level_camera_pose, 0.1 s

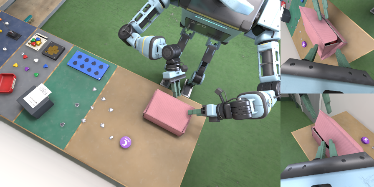R 223 883 375, 19 57 -80, -79 -39 -47, 13. L 297 866 274, -62 77 16, 79 61 10, 59. Base. Camera 1003, 4 92 39, 100 -5 0
R556721344519557420421461453013 L574716318438577516579561510059 B500500500

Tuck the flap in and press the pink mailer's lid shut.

R553723341519558420421461453013
